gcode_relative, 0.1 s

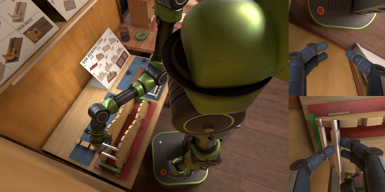R 441 108 1008, 0 0 -100, -41 -91 0, 9, tips 0 -13 143, 12 13 145, -12 13 145. L 35 221 661, 0 0 -100, -100 0 0, 34, tips 0 26 146, 12 -25 147, -12 -25 147. Base. Camera 167 391 1846, 6 -56 -83, -99 4 -10

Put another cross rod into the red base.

T1 G91 G1 X-0.4 Y-0.1 Z-4.2 A0.0 B0.0 C0.0 S0.0
T1 M100 (thumb) 0.0 -2.3 1.7
T1 M100 (index) 0.0 1.9 1.3
T1 M100 (middle) 0.0 1.6 1.1
T2 G91 G1 X0.0 Y0.0 Z0.0 A0.0 B0.0 C0.0 S34.1
